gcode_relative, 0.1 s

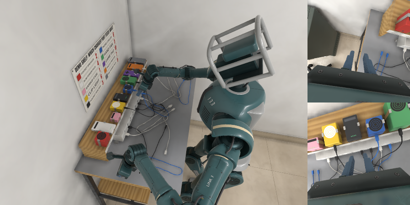R 535 -214 195, 46 -1 -89, -2 -100 1, 28. L 466 322 203, 42 1 -91, 1 -100 -1, 28. Base. Camera 218 692 1060, 17 -69 -71, -97 -23 -1

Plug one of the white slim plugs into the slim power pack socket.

T1 G91 G1 X0.3 Y-27.1 Z3.4 A-0.1 B0.5 C0.0 S28.0
